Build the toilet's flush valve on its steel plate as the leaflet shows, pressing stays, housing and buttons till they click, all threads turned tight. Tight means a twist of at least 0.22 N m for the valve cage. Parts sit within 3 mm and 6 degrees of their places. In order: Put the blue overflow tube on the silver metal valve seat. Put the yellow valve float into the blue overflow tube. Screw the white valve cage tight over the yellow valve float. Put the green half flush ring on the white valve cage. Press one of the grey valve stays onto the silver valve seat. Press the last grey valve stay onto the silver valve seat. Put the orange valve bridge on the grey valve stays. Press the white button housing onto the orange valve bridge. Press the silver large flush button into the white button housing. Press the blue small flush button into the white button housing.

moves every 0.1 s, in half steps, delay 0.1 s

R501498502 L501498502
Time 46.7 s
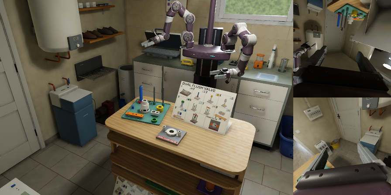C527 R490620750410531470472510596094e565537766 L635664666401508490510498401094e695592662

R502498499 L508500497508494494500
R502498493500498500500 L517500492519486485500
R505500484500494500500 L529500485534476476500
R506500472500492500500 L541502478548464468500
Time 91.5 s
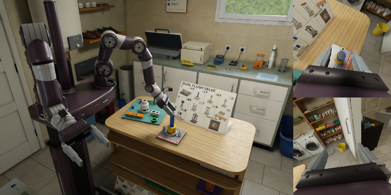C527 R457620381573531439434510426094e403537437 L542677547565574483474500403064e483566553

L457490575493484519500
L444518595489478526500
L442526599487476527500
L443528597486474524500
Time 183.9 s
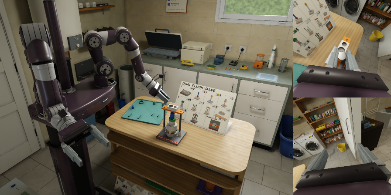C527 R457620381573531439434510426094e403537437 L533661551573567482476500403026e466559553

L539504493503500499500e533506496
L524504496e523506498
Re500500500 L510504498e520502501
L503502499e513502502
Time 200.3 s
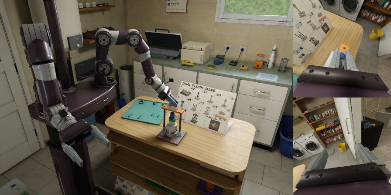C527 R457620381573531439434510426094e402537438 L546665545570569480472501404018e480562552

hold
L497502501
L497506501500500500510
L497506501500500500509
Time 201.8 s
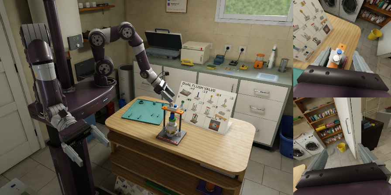C527 R457620381573531439434510426094e402537438 L536652545570568481473501404070e466548551

L461476498
L479488498
hold
hold
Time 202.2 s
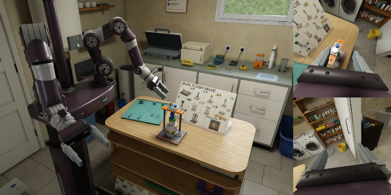C527 R456620381573531439434510426094e402537438 L528648545570568481473501404070e461545550

hold
L499498502
hold
hold
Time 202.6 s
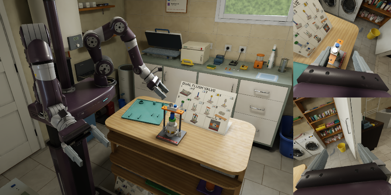C527 R457620381573531439434510426094e402537438 L529648545570569481473501404070e461545550

hold
hold
hold
hold
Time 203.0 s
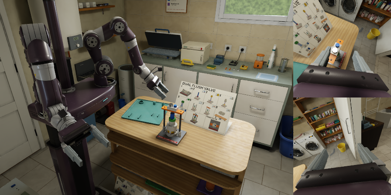C527 R457620381573531439434510426094e402537438 L529648545570569481473501404070e461545550

hold
hold
hold
hold
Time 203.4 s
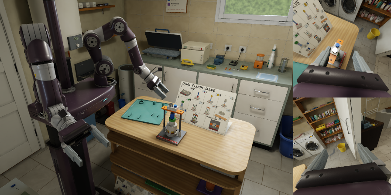C527 R457620381573531439434510426094e402537438 L529648545570569481473501404070e461545550

done
